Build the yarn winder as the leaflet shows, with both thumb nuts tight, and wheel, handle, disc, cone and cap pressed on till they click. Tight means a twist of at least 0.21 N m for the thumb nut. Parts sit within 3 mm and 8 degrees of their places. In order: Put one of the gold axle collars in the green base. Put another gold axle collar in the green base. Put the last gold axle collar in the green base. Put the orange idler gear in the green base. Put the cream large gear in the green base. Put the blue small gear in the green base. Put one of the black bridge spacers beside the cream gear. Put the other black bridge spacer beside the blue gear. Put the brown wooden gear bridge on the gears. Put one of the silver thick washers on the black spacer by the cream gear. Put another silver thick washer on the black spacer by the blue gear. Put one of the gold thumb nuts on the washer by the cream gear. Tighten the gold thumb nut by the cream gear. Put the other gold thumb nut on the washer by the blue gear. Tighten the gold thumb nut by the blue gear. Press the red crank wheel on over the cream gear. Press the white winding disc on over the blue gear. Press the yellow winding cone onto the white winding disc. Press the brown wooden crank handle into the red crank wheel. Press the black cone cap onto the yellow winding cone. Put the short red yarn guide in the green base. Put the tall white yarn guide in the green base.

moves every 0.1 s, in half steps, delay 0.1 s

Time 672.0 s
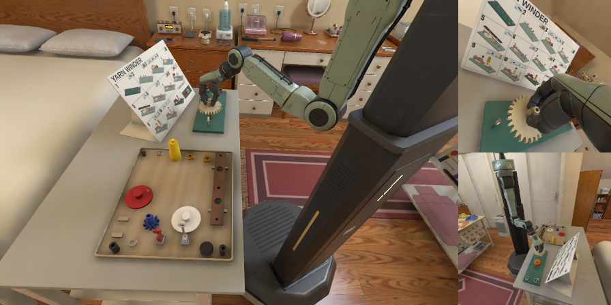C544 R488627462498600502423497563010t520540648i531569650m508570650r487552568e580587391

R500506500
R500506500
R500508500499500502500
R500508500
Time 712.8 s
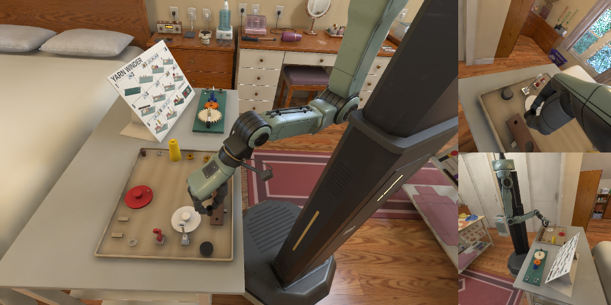C544 R494634337500600499409500458005t519538648i521570650m508554576r487552567e592586398

R465490598502516501500
R468490598502516501500
R471490601503516500500
R473490602503516500500
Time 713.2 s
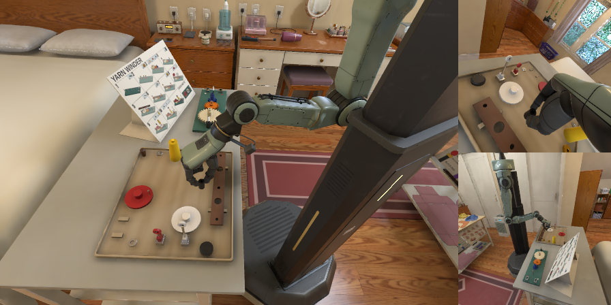C544 R486632359500600498405499469005t519538648i521570650m508554576r487552567e596586396

R473490602502516501500
R477490603502516501500
R480490603504516501500
R480490603504516501500
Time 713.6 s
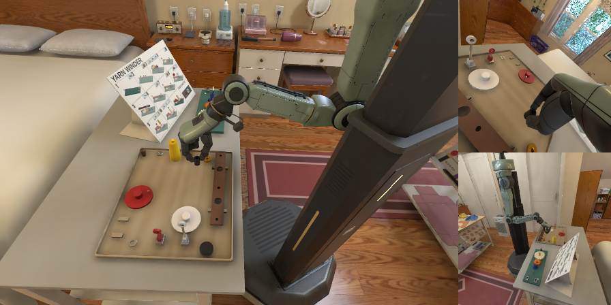C544 R481630382499600498402499480005t519538648i521570650m508554576r487552567e595586391

R483490603503516500500
R486490605503516500500
R489490605503516500500
R491490605502516501500
